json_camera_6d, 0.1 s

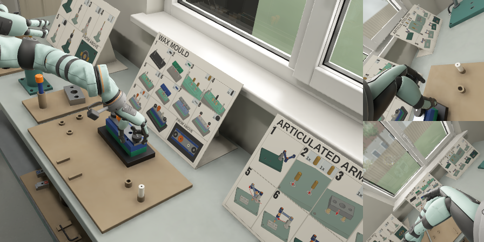R -332 -222 807, -10 -44 89, 88 38 29, 81, tips 13 -10 103, 18 89 104, 3 90 105. L -134 54 1079, -10 80 59, -100 -8 -6, 29, tips 13 -11 105, 13 -68 105, 5 -37 62. Camera 827, 9 -80 -59
{"right": {"position": [-0.332, -0.222, 0.807], "rotation": [0.469, -0.810, -0.352, 0.878, 0.383, 0.288], "gripper": 0.081, "thumb": [0.013, -0.010, 0.103], "index": [0.018, 0.089, 0.104], "middle": [0.003, 0.090, 0.105]}, "left": {"position": [-0.134, 0.054, 1.079], "rotation": [-0.001, 0.592, -0.806, -0.995, -0.080, -0.058], "gripper": 0.029, "thumb": [0.013, -0.011, 0.105], "index": [0.013, -0.068, 0.105], "middle": [0.005, -0.037, 0.062]}}

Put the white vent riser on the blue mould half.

{"right": {"position": [-0.332, -0.221, 0.806], "rotation": [0.468, -0.810, -0.353, 0.878, 0.382, 0.289], "gripper": 0.081, "thumb": [0.013, -0.010, 0.103], "index": [0.018, 0.089, 0.104], "middle": [0.003, 0.090, 0.105]}, "left": {"position": [-0.120, 0.097, 1.054], "rotation": [-0.043, 0.581, -0.812, -0.995, -0.099, -0.018], "gripper": 0.029, "thumb": [0.013, -0.010, 0.105], "index": [0.013, -0.068, 0.105], "middle": [0.005, -0.037, 0.062]}}
